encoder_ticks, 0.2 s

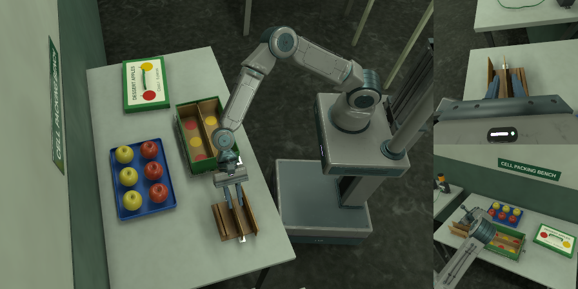R joints 7 56 49 95 12 36 87, 508 390 114, -22 68 -70, 95 30 0, 26. Torso joints 536. Base. Camera 554 883 1205, 2 -55 -83, -100 -4 0
2123,2686,2602,3126,2184,2452,3035,26,536,0,0,2048

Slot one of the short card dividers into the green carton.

2112,2695,2598,3124,2183,2442,3035,26,536,0,0,2048
